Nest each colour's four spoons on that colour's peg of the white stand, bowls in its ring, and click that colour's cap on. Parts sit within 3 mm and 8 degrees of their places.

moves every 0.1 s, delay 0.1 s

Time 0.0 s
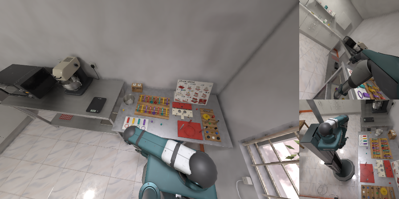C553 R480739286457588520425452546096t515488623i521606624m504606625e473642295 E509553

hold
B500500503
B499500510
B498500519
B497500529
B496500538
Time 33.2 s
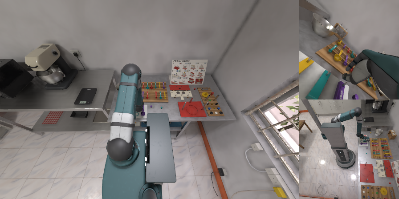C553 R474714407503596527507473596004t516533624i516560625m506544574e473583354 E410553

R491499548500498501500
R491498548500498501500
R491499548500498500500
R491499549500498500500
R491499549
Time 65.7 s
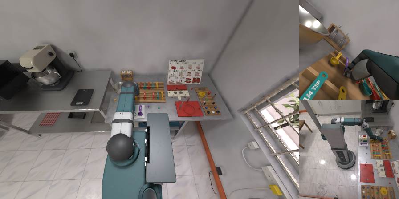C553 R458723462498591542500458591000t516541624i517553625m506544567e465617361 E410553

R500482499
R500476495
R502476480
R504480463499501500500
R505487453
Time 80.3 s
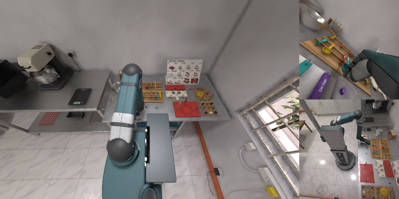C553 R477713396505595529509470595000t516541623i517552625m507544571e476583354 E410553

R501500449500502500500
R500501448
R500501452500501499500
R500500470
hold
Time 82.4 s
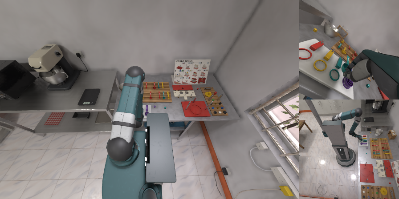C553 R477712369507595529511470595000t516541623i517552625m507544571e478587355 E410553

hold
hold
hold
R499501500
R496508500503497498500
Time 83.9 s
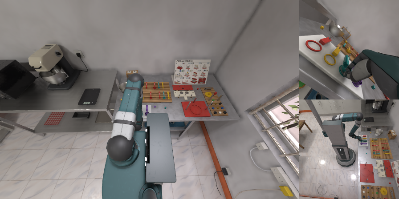C553 R475723369509594534506465594000t516541623i517552625m507544571e477602360 E410553

hold
Rt501505498i501495498
Rt500499500i500499500
Rt500498500i500502500
Rt500496500i499504500
Ri499504500
hold
Rt500498500i500504500m500500502
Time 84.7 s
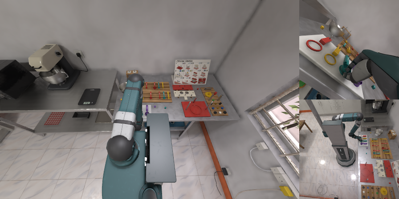C553 R475723369509594534506465594000t515536623i516556625m507544571e477602360 E410553

Rt500498501
Rt500498501i500503500m500500502
Rm500500502
Rt500499500
Ri499501500
hold
R500498501
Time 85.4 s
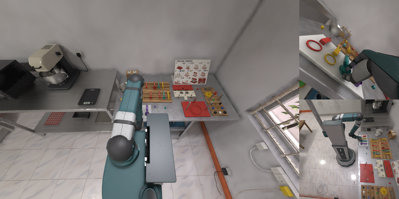C553 R475723369509594534506465594003t515534624i516560625m507544574e477602360 E410553

R500493501
R499486502
R497479513500499501500
R494476527499498502500
R491484540498498502500
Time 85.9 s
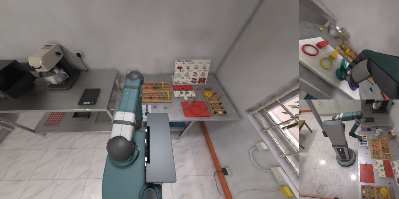C553 R474716374508594534505466594003t515533624i516560625m507544574e475590357 E410553

R489494548498497502500
R488498551497498502500
R488498551497498502500
R488498551497498502500
R487499551497498502500
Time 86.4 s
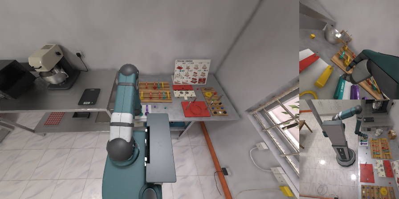C553 R469713400503596529502471596003t515533624i516560625m507544574e470583354 E410553

R487499551498498501500
R488499547498498501500
R493498529
hold
R500499500
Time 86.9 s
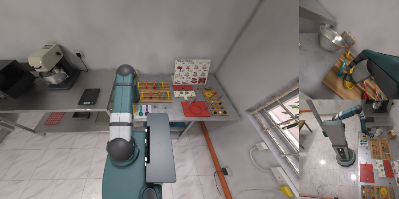C553 R464713421500597525500475597003t515533624i516560625m507544574e467585355 E410553

hold
hold
B494500500
B483500500
B471500500
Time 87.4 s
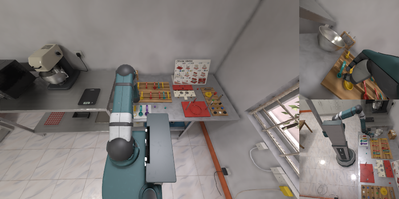C553 R464713421500597526500474597003t515533624i516560625m507544574e469585355 E410553

R502500500 B461500500
B452500500
B444500499
B439500499
B436500499
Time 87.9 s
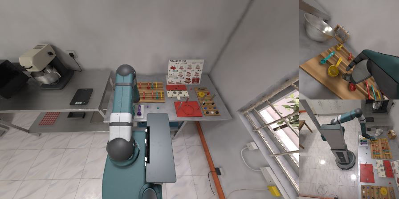C553 R464713421500597526500474597003t515533624i516560625m507544574e471585355 E410553

B435500499
B436500499
B440500500
B446500500
B454500500
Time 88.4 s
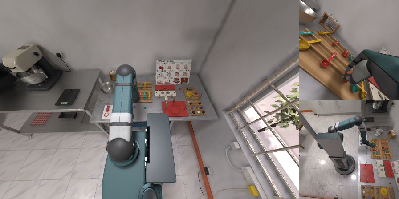C553 R463713421500597526500474597003t515533624i516560625m507544574e469585355 E410553

B464500499
B475500499
B487500500
hold
hold
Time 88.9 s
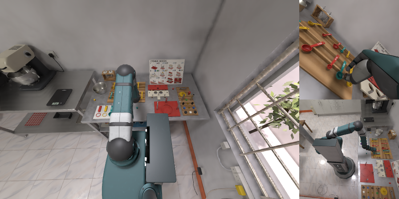C553 R463713421500597526500474597003t515533624i516560625m507544574e466585355 E410553

hold
hold
R501514500
R501527501500499499500
R501524501
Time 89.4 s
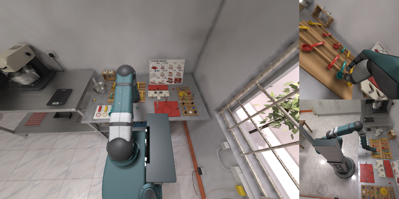C553 R463717422500597526500474597003t515533624i516560625m507544574e467590357 E410553

R501514501
R500508500500500500500
R500507499
R500505500
hold
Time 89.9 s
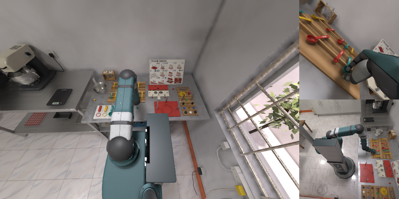C553 R464724422501597525499475597003t515533624i516560625m507544574e467595359 E410553

hold
hold
Rt500505500i500497500
hold
Ri500496500
Rt500504500i501496500
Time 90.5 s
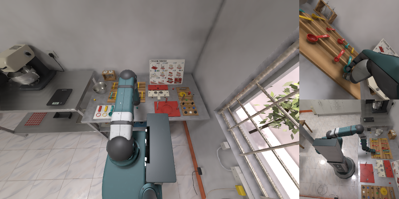C553 R464724422501597526499474597000t515537624i516558625m507544574e467595359 E410553

Rt500504500i501496500
Rt500504500i501496500
Rt500504500i500496500
Rt500503499i500498499
Rt501507497i501493497m500500498
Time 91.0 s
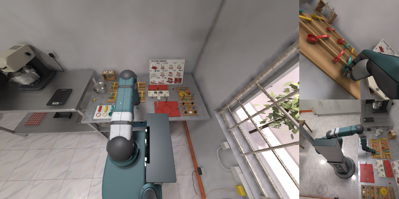C553 R464724422501597526499474597000t515541625i516554626m507544574e467595359 E410553

Rt501512495i502489495m500500497
Rt501512495i502488495m500500497
Rm500500497
Rm500500497
Rt502511496m500500497
Rt503511496
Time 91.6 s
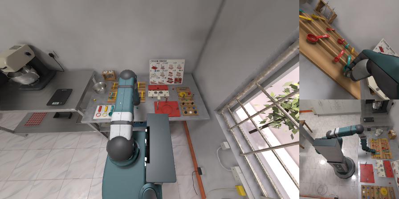C553 R464724422501597526499474597000t515542624i517553625m507544569e467595359 E410553

hold
hold
hold
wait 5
R500496500
R500491500
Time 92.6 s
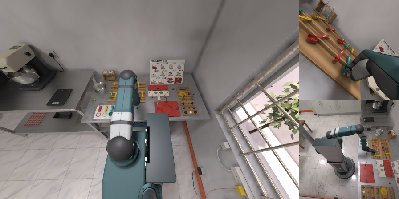C553 R464724422501597526499474597000t516542624i517553625m507544568e467595358 E410553

R500482499
R501475495
R503475482500501500500
R505480468
R506488458499502500500
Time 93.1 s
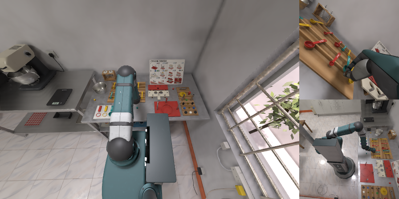C553 R465713416501597526500474597000t516542624i517553625m507544568e468583354 E410553

R506495454
R507498453499502500500
R507499453498502500500
R507499453498502500500
R507499453499502500500
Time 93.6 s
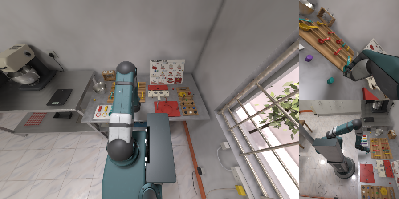C553 R468710391502597524503476597000t516542624i517553625m507544568e470578352 E410553

R507499453499502500500
R507500457499502500500
R505500473499502500500
R502500491
hold
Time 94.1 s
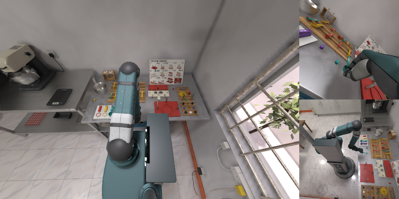C553 R471710371503597523507477597000t516542624i517553625m507544568e473579353 E410553

hold
hold
B506500500
B517500500
B529500501
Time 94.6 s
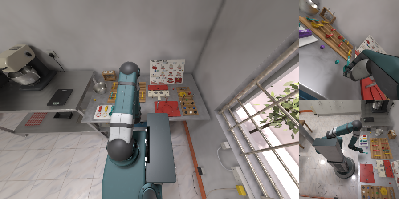C553 R470710371502597522507478597000t516542624i517553625m507544568e471579352 E410553

B540500501
B550500501
B557500501
B561500502
B564500502
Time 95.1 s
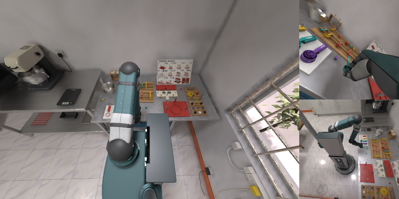C553 R471710371503597522507478597000t516542624i517553625m507544568e473579352 E410553

B565500501
B562500501
B557500501
B550500501
B541500501
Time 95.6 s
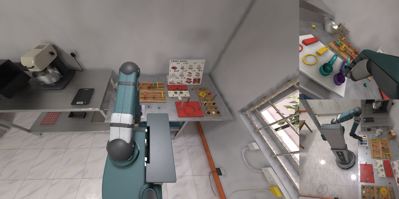C553 R471710371503597522507478597000t516542624i517553625m507544568e473579352 E410553

B530500501
B519500501
hold
hold
hold
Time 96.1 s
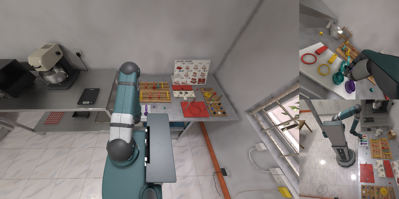C553 R471710371503597522507478597000t516542624i517553625m507544568e473579352 E410553

hold
hold
hold
hold
hold
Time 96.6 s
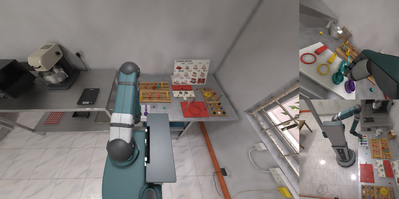C553 R471710371503597522507478597000t516542624i517553625m507544568e473579352 E410553

R500501500
R503507499500498497500
R505513499501497495500
R504512500501498496500
R501509500
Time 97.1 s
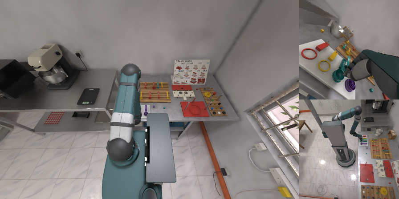C553 R472714371507597523503477597000t516542624i517553625m507544568e474584355 E410553

R500509499
R500511499
R500510500
R500509500
R500505500
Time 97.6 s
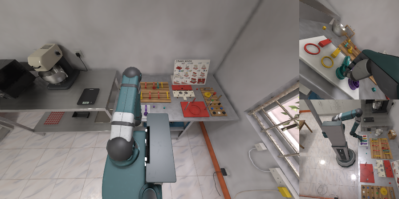C553 R472719371507597523503476597000t516542624i517553625m507544568e474590357 E410553

hold
hold
Rt501506498i501494498
Rt500501500i500499500
Rt500497500i500503500
Rt500495500i500504500
